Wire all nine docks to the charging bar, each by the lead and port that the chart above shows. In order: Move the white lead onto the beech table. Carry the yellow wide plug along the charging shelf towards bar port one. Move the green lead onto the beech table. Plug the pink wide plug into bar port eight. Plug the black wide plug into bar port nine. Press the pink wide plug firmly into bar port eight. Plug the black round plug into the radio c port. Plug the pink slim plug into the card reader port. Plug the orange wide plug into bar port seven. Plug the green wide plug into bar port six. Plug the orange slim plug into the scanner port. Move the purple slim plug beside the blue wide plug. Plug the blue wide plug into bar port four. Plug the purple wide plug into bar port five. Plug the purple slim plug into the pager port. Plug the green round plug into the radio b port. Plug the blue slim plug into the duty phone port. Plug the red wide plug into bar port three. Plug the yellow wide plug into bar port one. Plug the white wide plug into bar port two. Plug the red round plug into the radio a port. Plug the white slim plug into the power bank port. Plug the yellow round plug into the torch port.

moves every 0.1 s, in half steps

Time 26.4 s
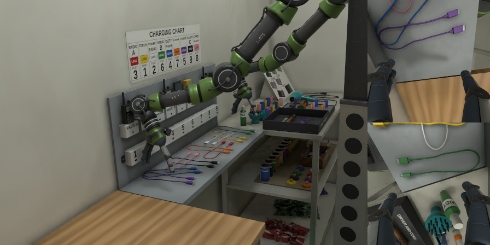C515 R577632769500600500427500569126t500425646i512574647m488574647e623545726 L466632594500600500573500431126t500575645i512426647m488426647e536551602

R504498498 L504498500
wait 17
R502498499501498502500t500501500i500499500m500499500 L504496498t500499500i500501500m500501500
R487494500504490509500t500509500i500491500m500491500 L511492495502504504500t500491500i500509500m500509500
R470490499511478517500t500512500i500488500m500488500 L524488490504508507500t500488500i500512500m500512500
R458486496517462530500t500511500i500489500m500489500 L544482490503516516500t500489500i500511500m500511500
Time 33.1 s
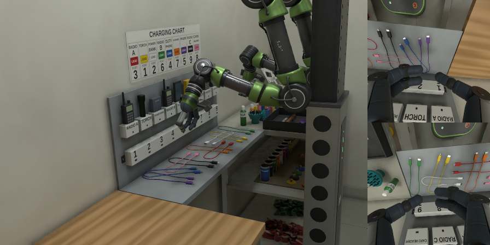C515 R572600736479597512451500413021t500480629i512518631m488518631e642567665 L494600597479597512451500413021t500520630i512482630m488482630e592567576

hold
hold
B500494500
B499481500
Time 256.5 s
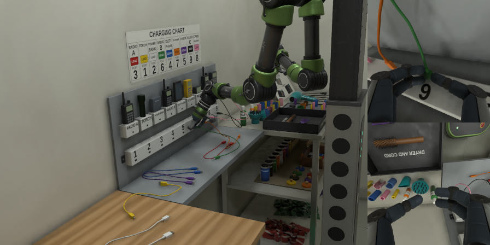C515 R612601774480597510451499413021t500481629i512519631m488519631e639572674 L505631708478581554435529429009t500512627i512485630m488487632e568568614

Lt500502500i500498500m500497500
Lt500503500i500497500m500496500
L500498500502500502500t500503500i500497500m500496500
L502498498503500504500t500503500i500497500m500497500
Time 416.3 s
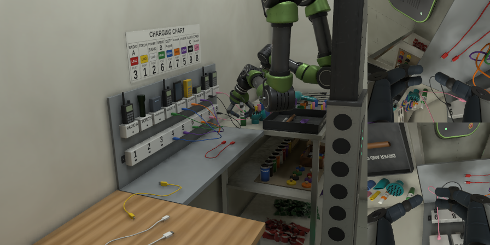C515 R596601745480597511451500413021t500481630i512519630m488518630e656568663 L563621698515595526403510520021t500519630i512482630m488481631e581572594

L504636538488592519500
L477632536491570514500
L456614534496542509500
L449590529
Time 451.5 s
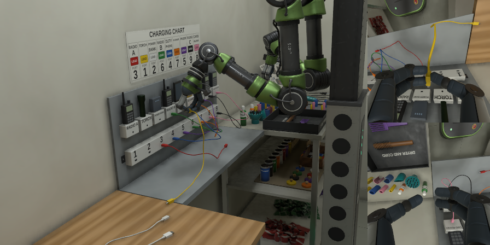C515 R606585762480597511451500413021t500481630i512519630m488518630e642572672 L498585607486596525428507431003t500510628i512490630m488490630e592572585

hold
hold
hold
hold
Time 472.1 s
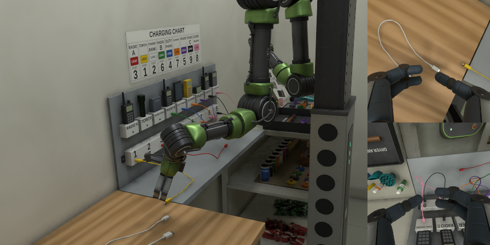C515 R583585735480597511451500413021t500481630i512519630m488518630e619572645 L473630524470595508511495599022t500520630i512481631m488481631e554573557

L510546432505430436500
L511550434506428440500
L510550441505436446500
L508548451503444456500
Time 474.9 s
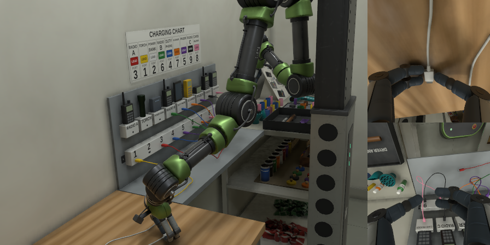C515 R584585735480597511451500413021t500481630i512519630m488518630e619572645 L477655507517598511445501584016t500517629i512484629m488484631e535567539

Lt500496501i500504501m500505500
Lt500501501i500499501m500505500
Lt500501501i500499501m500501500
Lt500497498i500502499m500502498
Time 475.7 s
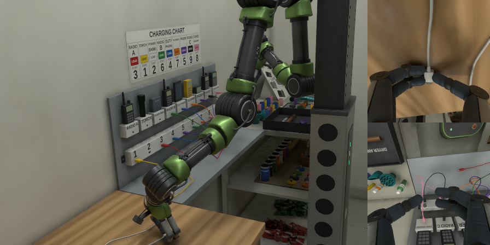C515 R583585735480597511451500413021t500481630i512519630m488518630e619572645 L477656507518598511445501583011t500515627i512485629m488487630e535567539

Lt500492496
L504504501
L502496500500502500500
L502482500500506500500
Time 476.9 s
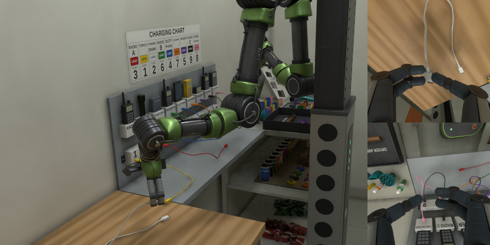C515 R583585735481597511451500413021t500481630i512519630m488518630e619572645 L470624504502598483483517597010t500513627i512485630m488488631e540570547

L475400497436574536500
L475410497436582528500
L477420497438586517500
L477426497440588508500
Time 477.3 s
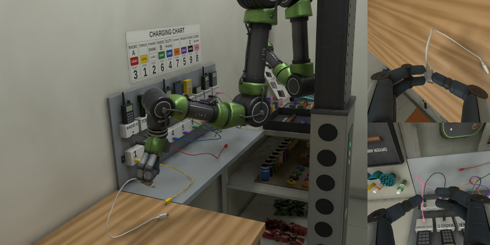C515 R583585735480597511451500413021t500481630i512519630m488518630e619572645 L465608503471584455522552583010t500513627i512485630m488488631e549572555

L477430499441588500500t500496499i500507496m500506497
L478432501441588492500
L478432501441588484500
L480434502442588477500
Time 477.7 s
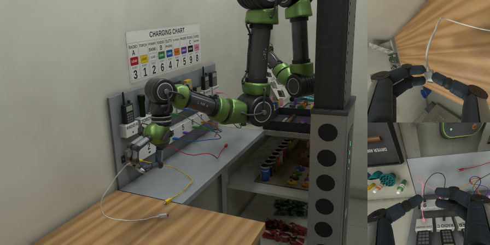C515 R583585735480597511451500413021t500481630i512519630m488518630e619572645 L460596503448569450559571539010t500514628i512485630m488488631e553572558

L480434502445586471500
L480434502446584464500t500495498i500508495m500506496
L478432505446580456500t500494498m500507496
L477430505445578450500t500493497i500509494m500508495
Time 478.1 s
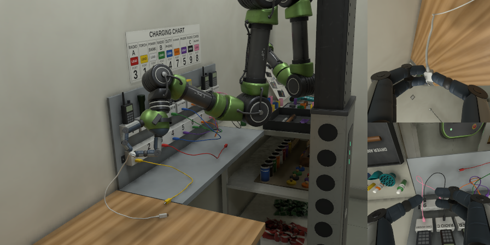C515 R583585735480597511451500413021t500481630i512519630m488518630e619572645 L456585503439567456578559481010t500514628i512485630m488488631e551572558

L475424507447574444500i500510494
L473418510448570439500
L469404517454568436500
L466394522458566435500
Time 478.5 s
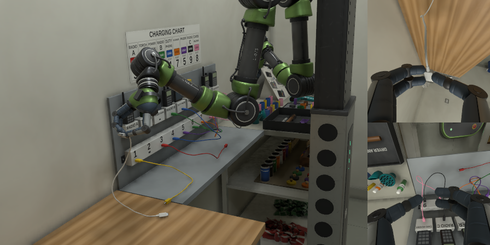C515 R583585735480597511451500413021t500481630i512519630m488518630e619572645 L451570506447575460574518436010t500513628i512486630m488488631e541571556

L464384524470564443500
L465384526480560453500
L471394527491554467500t500495498i500509494m500507495
L476412523498546480500t500496499i500508495m500506496
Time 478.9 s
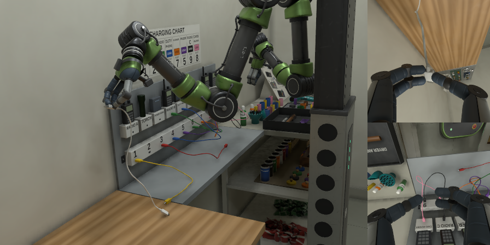C515 R583585735480597511451500413021t500481630i512519630m488518630e619572645 L445554510455583466552494415010t500513628i512485630m488488631e524566555

L484434520500536490500
L490454512501526496500
L495474507
hold
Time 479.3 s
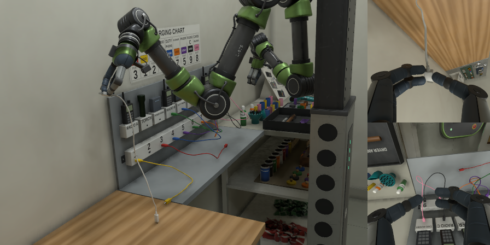C515 R583585735480597511451500413021t500481630i512519630m488518630e619572645 L443544512454585475536492407010t500514629i512486630m488488631e518563553

L502494502
hold
hold
hold
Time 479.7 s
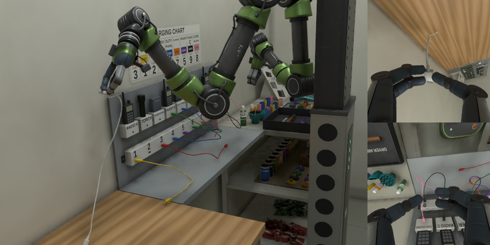C515 R583585735480597511451500413021t500481630i512519630m488518630e619572645 L443544513454585475536492407010t500514629i512486630m488488631e518563553

hold
hold
hold
hold
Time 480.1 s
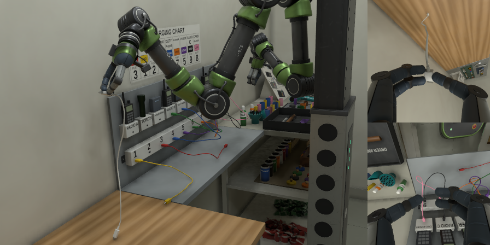C515 R583585735480597511451500413021t500481630i512519630m488518630e619572645 L443544513454585475536492407010t500514629i512486630m488488631e518563553

hold
hold
hold
hold
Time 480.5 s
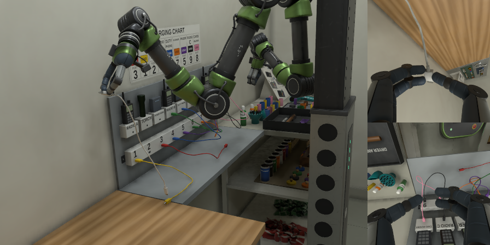C515 R583585735480597511451500413021t500481630i512519630m488518630e619572645 L443544513454585475536492407010t500514629i512486630m488488631e518563553

hold
hold
hold
hold
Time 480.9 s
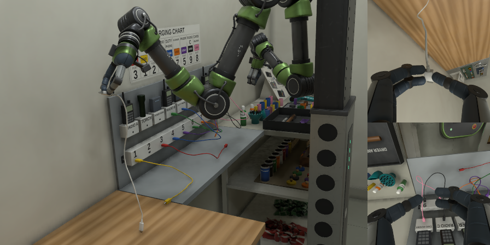C515 R583585735480597511451500413021t500481630i512519630m488518630e619572645 L443544513454585475536492407010t500514629i512486630m488488631e518563553

hold
hold
hold
hold
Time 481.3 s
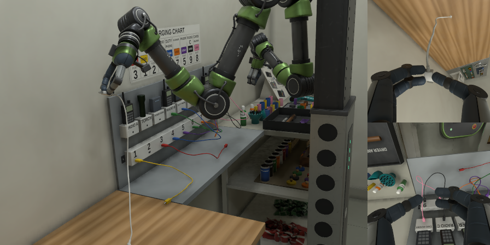C515 R583585735480597511451500413021t500481630i512519630m488518630e619572645 L443544513454585475536492407010t500514629i512486630m488488631e518563553

hold
hold
hold
hold
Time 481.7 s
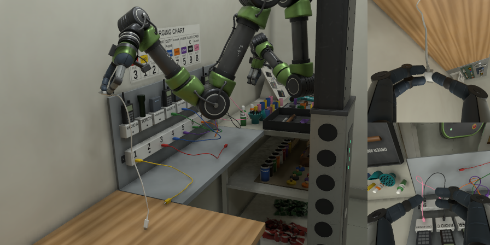C515 R583585735480597511451500413021t500481630i512519630m488518630e619572645 L443544513454585475536492407010t500514629i512486630m488488631e518563553

hold
hold
Lt500496499i500508494m500505497
hold
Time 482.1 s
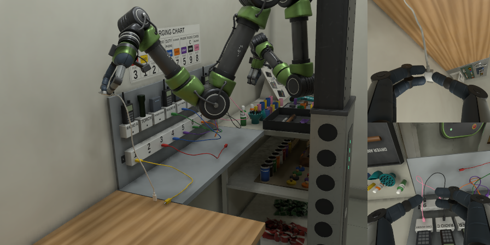C515 R583585735480597511451500413021t500481630i512519630m488518630e619572645 L443544513454585475536492407010t500514629i512486630m488488631e518563553

hold
hold
hold
hold
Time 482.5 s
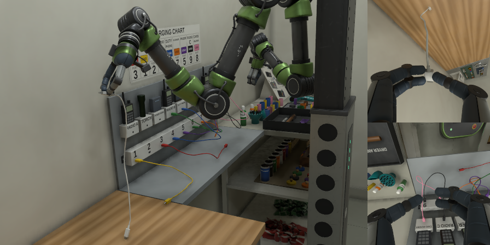C515 R583585735480597511451500413021t500481630i512519630m488518630e619572645 L443544513454585475536492407011t500515630i512486630m488488631e518563553

hold
hold
hold
hold
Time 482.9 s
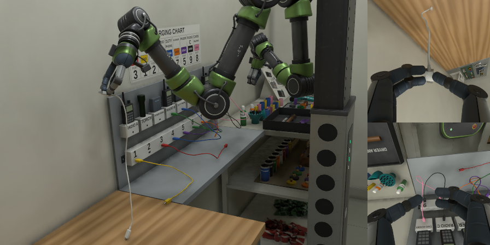C515 R583585735480597511451500413021t500481630i512519630m488518630e619572645 L443544513454585475536492407011t500515630i512486629m488488631e518563553

hold
hold
hold
hold
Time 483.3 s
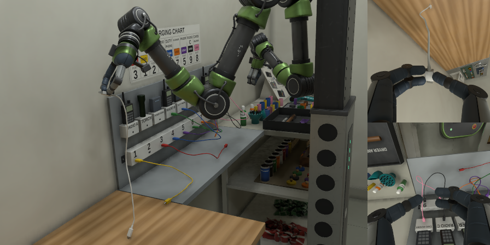C515 R583585735480597511451500413021t500481630i512519630m488518630e619572645 L443544513454585475536492407011t500515630i512486629m488488631e518563553

L506502507500504500500t500494497
L510506518502510498500
L518512537501518496500
L526518554503524493500
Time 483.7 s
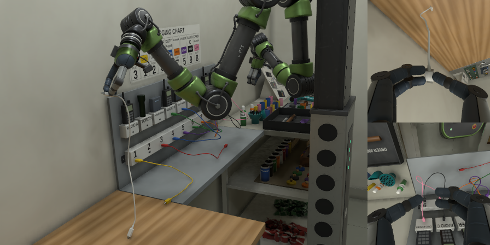C515 R583585735480597511451500413021t500481630i512519630m488518630e619572645 L443545515454586478531492405011t500515630i512486629m488488631e519564554

L536528576503534493500
L544536591504540491500
L548542600504542491500
L548546602504542491500
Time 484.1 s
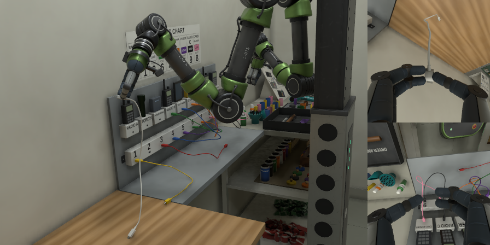C515 R583585735480597511451500413021t500481630i512519630m488518630e619572645 L451552532455589490507493401011t500515630i512486629m488488631e530568558

L548550602504540491500t500493496m500506497
L548554600506538491500t500492495i500509495
L547558598506536491500t500491495m500507496
L547560596507534492500
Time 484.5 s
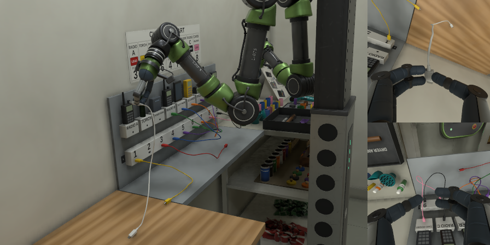C515 R583585735480597511451500413021t500481630i512519630m488518630e619572645 L459562550459591502484496401010t500513628i512486630m488488631e544571562

L547564596507532492500t500494497
L546564594507530494500i500510494
L546568593505528495500t500493497
L546570591505528495500
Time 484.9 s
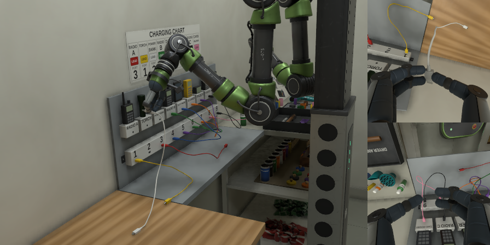C515 R583585735480597511451500413021t500481630i512519630m488518630e619572645 L466573566463592512467499405010t500513628i512486630m488488631e558573561

L546572591503528495500m500508495
L545572589503530493500
L543574587503530493500
L542576585503530493500
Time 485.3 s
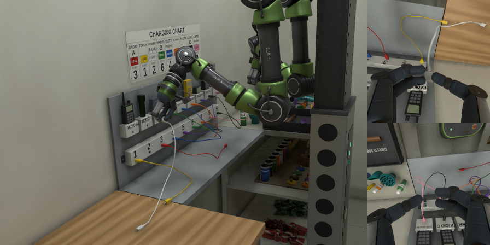C515 R583585735480597511451500413021t500481630i512519630m488518630e619572645 L474586582470594518452501413010t500513628i512486630m488488631e569572557

L542580585501528494500
L540582584501526494500
L538584582500522492500
L531588579502520491500
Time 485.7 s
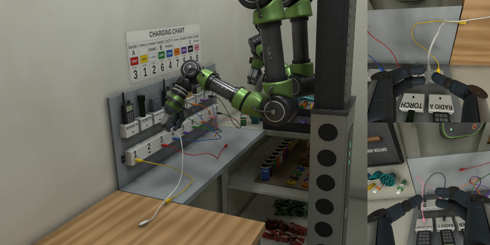C515 R583585735480597511451500413021t500481630i512519630m488518630e619572645 L480600597476595522439503421010t500513628i512486630m488488631e572571552

L524592577504514489500
L513596573504512489500
L496598568508510488500
L479598564512512489500
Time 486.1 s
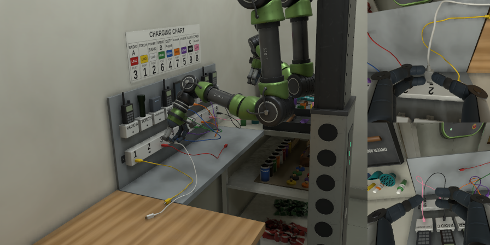C515 R583585735480597511451500413021t500481630i512519630m488518630e619572645 L482615608483596525435508425010t500513628i512486630m488488631e569572553

L457590558517510492500
L440578554517508494500
L432558545514502497500
L436540538510496498500
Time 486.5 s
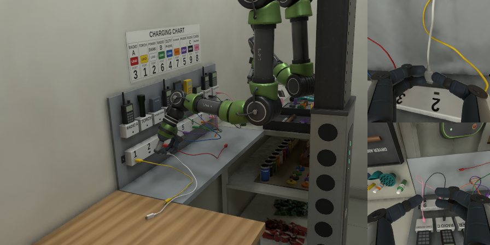C515 R583585735480597511451500413021t500481630i512519630m488518630e619572645 L472630619489593534432518429010t500513628i512486630m488488631e560573560

L448522527506492499500
L465512518
L480502510t500495498i500509494m500507495
L493500504t500497500i500508495m500506496
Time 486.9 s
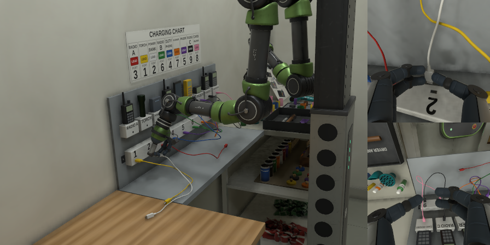C515 R583585735480597511451500413021t500481630i512519630m488518630e619572645 L466633622489593536434520427010t500514628i512486630m488488631e554573565

hold
hold
Lt500495498
hold
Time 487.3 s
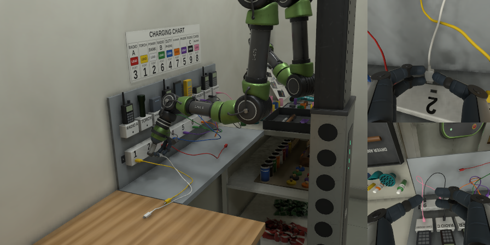C515 R583585735480597511451500413021t500481630i512519630m488518630e619572645 L466633622489593536434520427011t500515630i512486629m488488631e554572565

L500498498498498500500
L490494500498494498500
L480488504495488495500
L477484505492486493500
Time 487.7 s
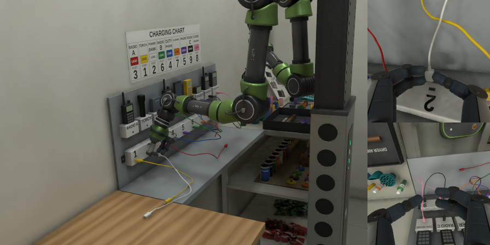C515 R583585735480597511451500413021t500481630i512519630m488518630e619572645 L464632623489594533438519424011t500515630i512486629m488488631e552572566

L477484505492488493500
L484490503
L490496502
L494498501
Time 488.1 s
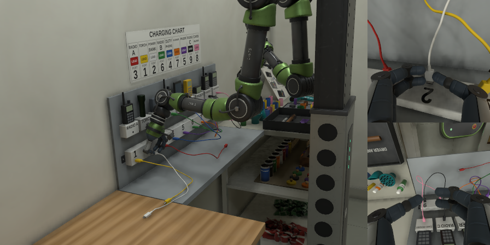C515 R583585735480597511451500413021t500481630i512519630m488518630e619572645 L461630624490595530441519421011t500515630i512486629m488488631e547572570

L498500500
hold
Lt500497499i500506497m500501500
hold
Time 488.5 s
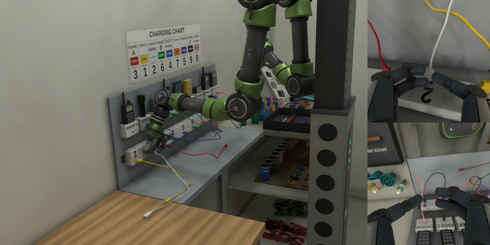C515 R583585735480597511451500413021t500481630i512519630m488518630e619572645 L461631624490595530441519421007t500514629i512486629m488493628e546571570

hold
hold
L502498498507490494500
L502498498514480491500
L500498498518474488500
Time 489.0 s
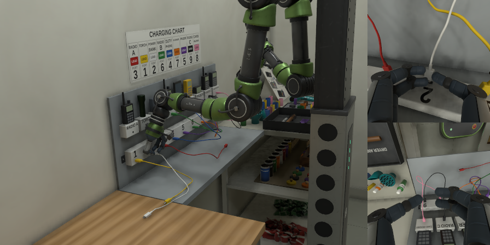C515 R583585735480597511451500413021t500481630i512519630m488518630e619572645 L461630624490594532444521420007t500514630i512486630m488493628e546571570

L500498498518476490500
L498498498513484493500
L496498501
hold
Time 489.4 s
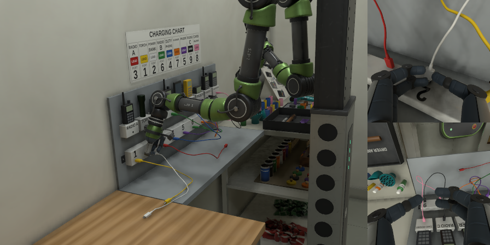C515 R583585735480597511451500413021t500481630i512519630m488518630e619572645 L460630624491591539456532416007t500514630i512486630m488493628e545571570

hold
hold
L500498500
hold
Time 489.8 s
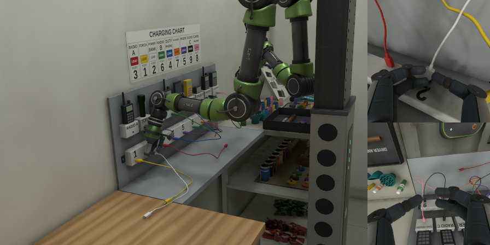C515 R583585735480597511451500413021t500481630i512519630m488518630e619572645 L460630624491591540456532416007t500514629i512486629m488493628e545571570

hold
hold
hold
L513502495
L527506492498502500500
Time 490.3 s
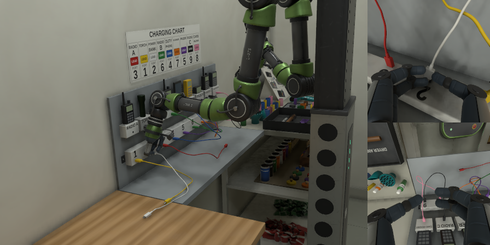C515 R583585735480597511451500413021t500481630i512519630m488518630e619572645 L460630624491591540456532416007t500514629i512486629m488493628e545571570

L549516490492506502500
L563528491487512505500
L576544494479520508500
L581558497475526509500
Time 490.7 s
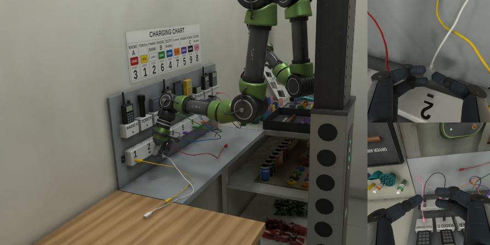C515 R583585735480597511451500413021t500481630i512519630m488518630e619572645 L468634623491593535452527417007t500514629i512486629m488493628e552572566

L576570502477524509500
L565576507481518506500
L548574506489510504500
L532564506
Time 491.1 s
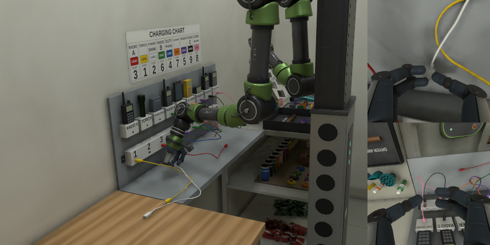C515 R583585735480597511451500413021t500481630i512519630m488518630e619572645 L480646623490597524440513421007t500514629i512486629m488493628e556573564

L519546504500502500500t500496498i500506498
L511530502
L506516501
hold
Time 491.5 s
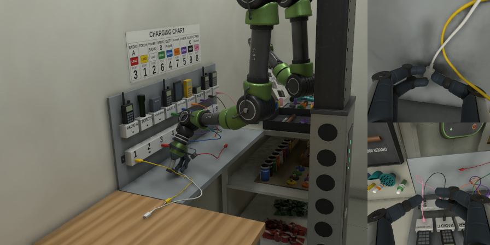C515 R583585735480597511451500413021t500481630i512519630m488518630e619572645 L483654624490597523439513422006t500513629i512486631m488493628e556573564

Lt500496498i500505498
Lt500495497m500501500
Lt500494497i500506497m500502500
L502500500t500493496i500507496m500503499
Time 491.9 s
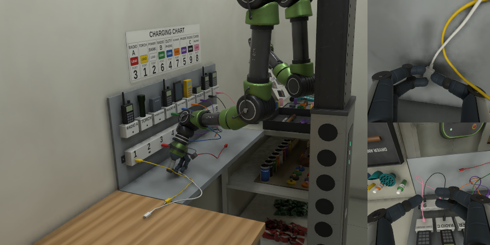C515 R583585735480597511451500413021t500481630i512519630m488518630e619572645 L483654624490597523439513422006t500512628i512486631m488493628e556573565

Li500507497
hold
hold
Lm500502500
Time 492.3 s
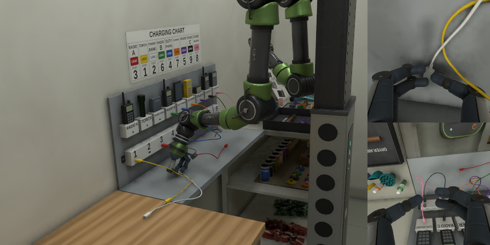C515 R583585735480597511451500413021t500481630i512519630m488518630e619572645 L483654624490597523439513422005t500512628i512486631m488494627e556573565

Lt500496498i500505497m500499501
Lt500502500i500500498m500494502
L500500498t500507501i500496499m500489503
Lt500508502i500495500m500488503
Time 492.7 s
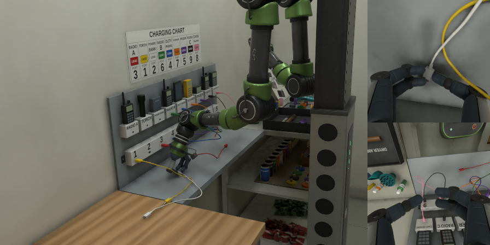C515 R583585735480597511451500413021t500481630i512519630m488518630e619572645 L483654624490597523439513422010t500514628i512485630m488489629e556573565

Lt500507502m500492502
Lt500503501
Lm500499500
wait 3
L502498500
hold
